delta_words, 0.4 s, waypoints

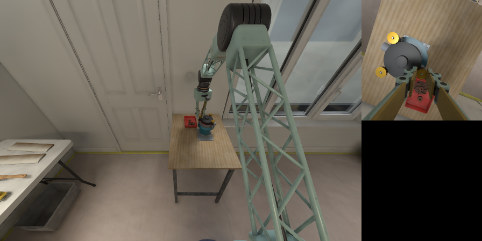R 169 612 860, 0 100 0, -97 0 -25, 27. Base. Camera 830, 0 61 79, 100 0 0

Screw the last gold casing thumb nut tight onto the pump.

R away 1 tipaway 0 open 10 B500500500
